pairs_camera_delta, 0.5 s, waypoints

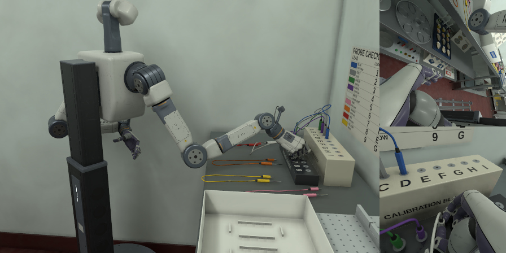R 470 117 1392, 43 67 61, 70 19 -69, 2, tips 18 34 106, 19 57 108, 7 45 62, -10 43 55, -22 42 51. L -304 97 1556, -24 33 -91, -87 -50 5, 96, tips 15 12 123, 21 -106 124, 4 -106 125, -13 -107 122, -28 -104 102. Base. Camera 591, 1 -95 -31

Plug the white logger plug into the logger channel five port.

R: position x=+0 y=+0 z=+1 rotation rx=+0.0 ry=-0.3 rz=+0.6 grip=+1 thumb thumb_x=+0 thumb_y=-3 thumb_z=+1 index index_x=+0 index_y=+2 index_z=+0 middle middle_x=+0 middle_y=+0 middle_z=+0 ring ring_x=+0 ring_y=+0 ring_z=+0 little little_x=+0 little_y=+0 little_z=+0 | L: position x=+2 y=+0 z=+0 rotation rx=+0.0 ry=+0.0 rz=+0.1 | base forward=+0 left=+0 turn_left=+0.0
